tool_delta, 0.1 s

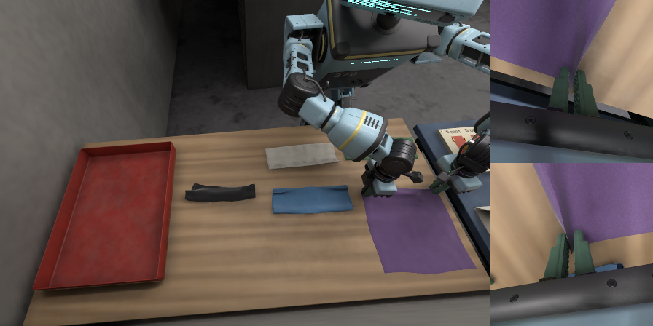R 381 734 310, 0 100 -5, -3 -5 -100, 9. L 608 734 318, 0 100 -5, -17 5 98, 8. Base. Camera 1597, -3 86 51, 100 4 0

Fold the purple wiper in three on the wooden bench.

R499499503501500500497 L500500502499500500497 B500500500
